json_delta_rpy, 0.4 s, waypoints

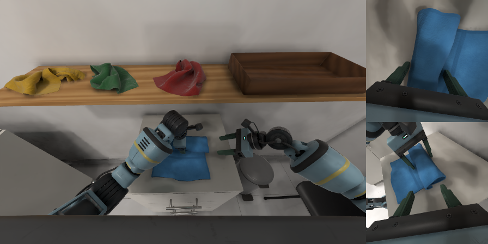R 471 -171 841, 23 74 -63, 95 -30 0, 66. L 514 -2 791, 21 -14 -97, -98 3 -21, 85. Base. Head 0 49. Camera 186 0 1323, 66 0 -75, 0 -100 0

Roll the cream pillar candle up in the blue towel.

{"right": {"position": {"x": -0.1, "y": 0.0, "z": 0.0}}, "left": {"position": {"x": 3.1, "y": 0.1, "z": 2.6}, "rotation": {"roll": 0.0, "pitch": 1.8, "yaw": 0.0}, "grip": 0.68}, "base": {"forward": -0.2, "left": 0.0, "turn_left": 0.0}, "head": {"pan": 0.0, "tilt": -0.1}}
